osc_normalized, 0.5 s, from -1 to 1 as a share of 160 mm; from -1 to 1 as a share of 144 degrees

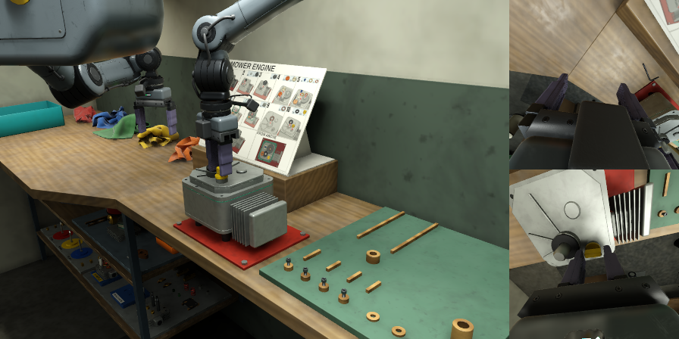R 343 -88 185, 0 0 -100, -53 -85 0, 36. L 590 229 192, 0 0 -100, 0 -100 0, 94. Base. Camera -513 -499 521, 88 34 -34, 34 -94 -4

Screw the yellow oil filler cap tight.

[0.004, -0.016, -0.001, -0.001, 0.000, 0.448, 0.24, 0.000, 0.000, 0.000, 0.000, 0.000, 0.000, -1.00, 0.000, 0.000, 0.000]
